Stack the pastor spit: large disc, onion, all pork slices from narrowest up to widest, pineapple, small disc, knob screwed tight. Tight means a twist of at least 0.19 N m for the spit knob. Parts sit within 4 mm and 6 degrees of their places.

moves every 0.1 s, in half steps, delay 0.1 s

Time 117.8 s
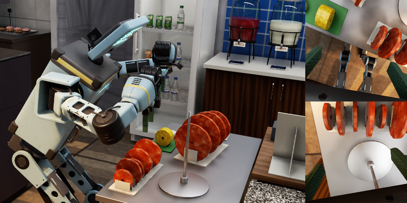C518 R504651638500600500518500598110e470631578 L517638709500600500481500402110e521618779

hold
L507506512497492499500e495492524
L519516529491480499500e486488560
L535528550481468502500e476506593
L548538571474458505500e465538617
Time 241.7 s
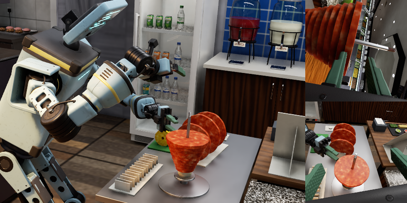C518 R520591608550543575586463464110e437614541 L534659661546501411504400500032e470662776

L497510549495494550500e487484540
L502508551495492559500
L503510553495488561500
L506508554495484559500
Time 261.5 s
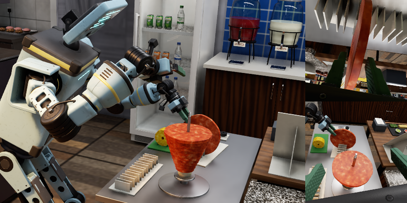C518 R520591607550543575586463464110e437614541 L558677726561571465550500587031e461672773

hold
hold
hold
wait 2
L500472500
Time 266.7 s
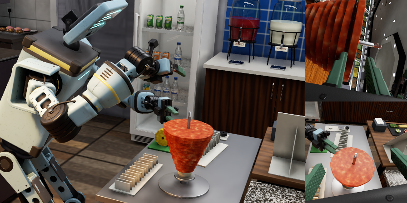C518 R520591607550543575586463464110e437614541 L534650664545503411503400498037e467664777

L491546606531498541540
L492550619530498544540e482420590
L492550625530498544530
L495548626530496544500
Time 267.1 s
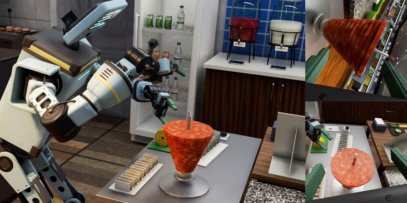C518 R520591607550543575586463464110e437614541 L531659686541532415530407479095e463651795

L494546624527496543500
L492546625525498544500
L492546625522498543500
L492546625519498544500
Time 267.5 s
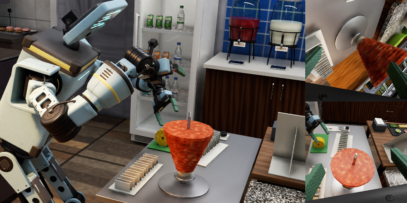C518 R520591607550543575586463464110e437614541 L530669713528560425557427463110e457639807

L493550622516496548500
L495560615512494549500
L496568602507492547500
L496570573501488539500
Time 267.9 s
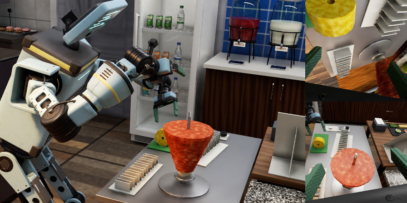C518 R520591607550543575586463464110e437614541 L528680739507574433579455458110e454635810

L497562545499488529500
L498538520498492516500
hold
L500502500
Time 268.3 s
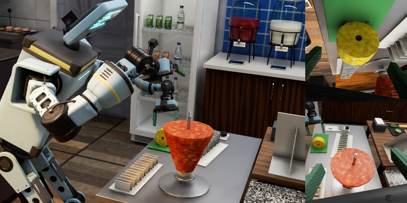C518 R520591608550543575586463464110e437614541 L527692751495574433590474465110e456638808

hold
L501504497
L503520486
L501538471
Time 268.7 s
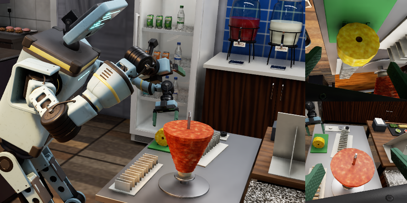C518 R520591607550543575586463464110e437614541 L527693750495574433590474465110e456639808

L498550460
L496550456
L497544462
L498534470
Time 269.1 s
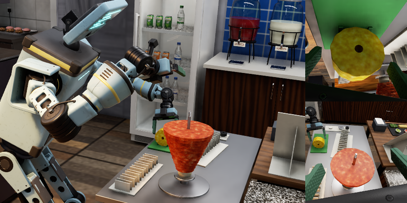C518 R520591607550543575586463464110e437614541 L527702742495574433590474465110e458644804

L499518483
hold
hold
L500500500500502500460
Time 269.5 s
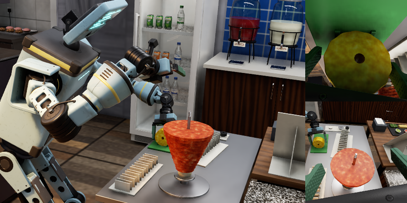C518 R520591607550543575586463464110e437614541 L527707738495574433590474465110e459647802

L500500500500502500460e504492500
L500500500500500500460
L500500500502500499460
L500500500500500500490
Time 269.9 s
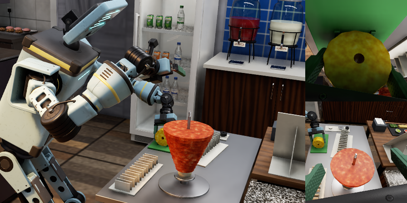C518 R520591607550543575586463464110e437614541 L527707738495574433590474464089e459646802

L500500500500500500490
L500500500500500500490
hold
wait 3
L500476500
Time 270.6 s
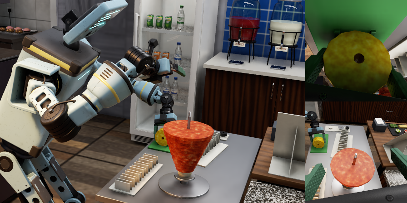C518 R520591607550543575586463464110e437614541 L527707738495574433590474464089e459646802

L500452496501502497500
L507438480506510482500
L511438459510520467500
L515430437512528458500
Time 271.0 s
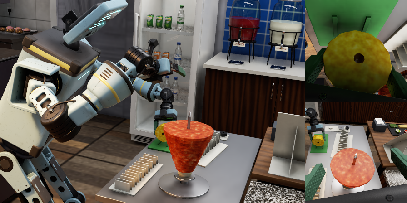C518 R520591608550543575586463464110e437614541 L527699736497576435587470461089e459642804

L518420420514534451500
L521416411517536449500
L521416411518536451500
L521416411518538451500
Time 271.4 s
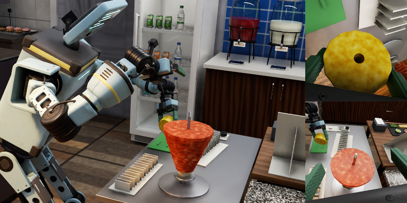C518 R520591608550543575586463464110e437614541 L531682720510582443560449438089e465639801

L523416410520538450500
L524416407520536450500
L524414407518536451500
L522414408520536450500
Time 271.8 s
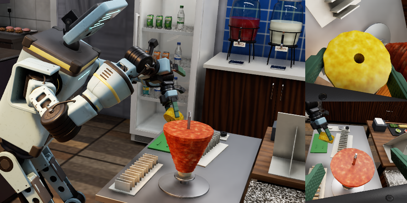C518 R520591608550543575586463464110e437614541 L536664700527583451519446418089e478635790

L521412406522536449500
L523412406522534449500
L524412407522532449500
L524412407524532449500
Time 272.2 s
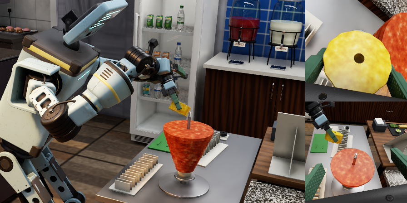C518 R520591608550543575586463464110e437614541 L541645680545577455477461411089e490627774

L521414413525530450500
L518426425524524459500
L513444444520516470500
L507468471513508484500
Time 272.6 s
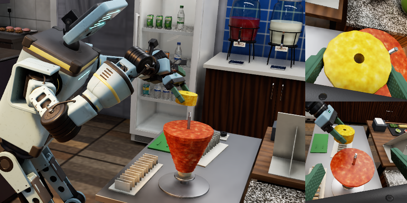C518 R520591607550543575586463464110e437614541 L546627661561567457449491415089e497615757

L501490493504502494500
hold
hold
L501498471
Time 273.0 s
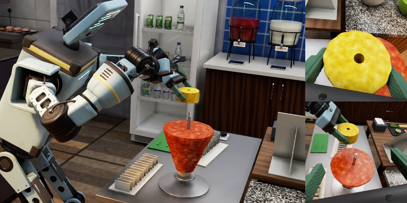C518 R520591608550543575586463464110e437614541 L546624657564564458446500416089e498612753

L503498440
L502498419
L501500417
L499506435
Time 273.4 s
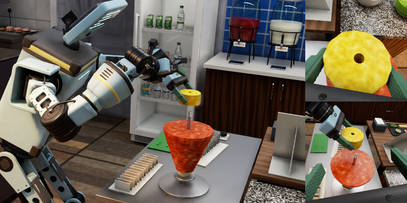C518 R520591607550543575586463464110e437614541 L547624646564565458446500416089e499611743

L500512459
L501524482
L500534496
L498538501
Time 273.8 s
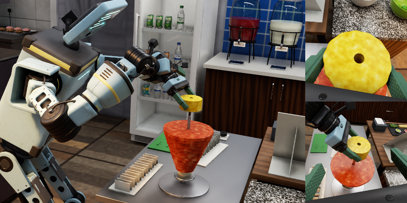C518 R520591607550543575586463464110e437614541 L547627636564564458446500416089e498611733

L499542503
L498556501
L498568501
L500562500
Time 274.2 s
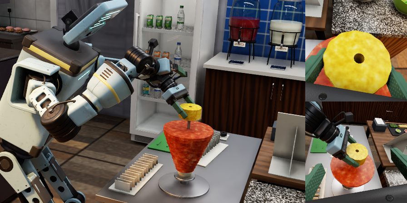C518 R520591607550543575586463464110e437614541 L547637636564564458446500416089e498617735

L501548502500500500517
L498524501
L498508501
hold
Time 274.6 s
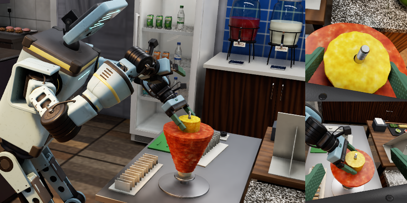C518 R520591607550543575586463464110e437614541 L547648636564564458446500416106e498622735

hold
hold
L481482512
L462464527
L457458547
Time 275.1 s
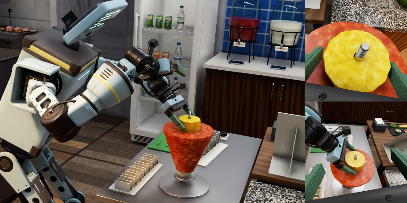C518 R520591607550543575586463464110e437614541 L544645638564564458446500416106e498621739

L460464565
L465470587500502500500
L466474604
L466476614501500502500
